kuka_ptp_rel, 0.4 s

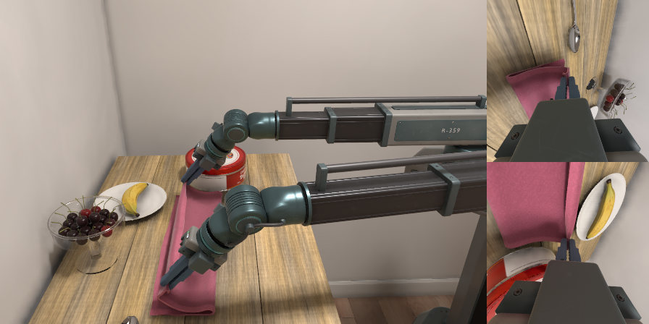R joints 46 111 105 -17 -54 -84, 538 -752 930, 24 -59 -77, 62 -53 59, 4. L joints -37 225 232 16 -54 75, 821 -470 929, 34 -53 -78, 57 -54 62, 4. Torso joints 626. Camera 1157 42 1499, -65 -61 -46, -68 73 0

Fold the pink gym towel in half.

R: PTP_REL {A1 -0.04, A2 -3.6, A3 -3.6, A4 -0.04, A5 0.01, A6 0.06}
R: GRIP(0.3)
L: PTP_REL {A1 0.09, A2 -5.2, A3 -5.2, A4 0.07, A5 -0.01, A6 -0.11}
L: GRIP(0.0)
